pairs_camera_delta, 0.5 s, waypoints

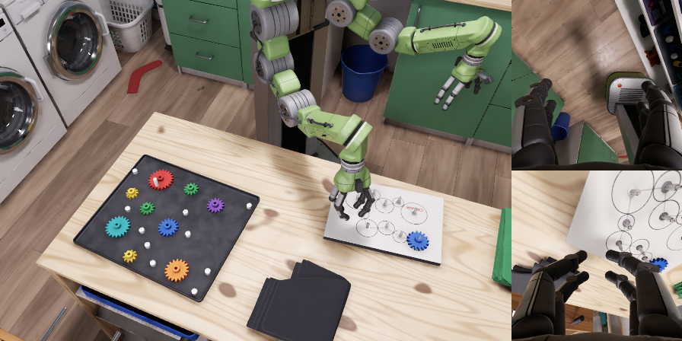R 267 111 1224, 11 80 59, 97 -21 11, 26, tips 19 -21 146, 18 21 146, -18 21 147, -18 -21 147. L 697 -258 1518, 4 62 78, -85 43 -30, 126, tips 18 74 147, 18 -74 147, -18 -74 147, -18 74 147. Base. Camera 1148, -4 -62 -78

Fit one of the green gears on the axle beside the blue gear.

R: position x=-190 y=-39 z=+42 rotation rx=+1.7 ry=+14.3 rz=+18.6 grip=-1 thumb thumb_x=+0 thumb_y=+0 thumb_z=+0 index index_x=+0 index_y=+0 index_z=+0 middle middle_x=+0 middle_y=+0 middle_z=-1 ring ring_x=+0 ring_y=+0 ring_z=-1 | L: position x=+0 y=+0 z=+0 rotation rx=+0.0 ry=+0.1 rz=-0.1 | base forward=+0 left=+0 turn_left=+0.0
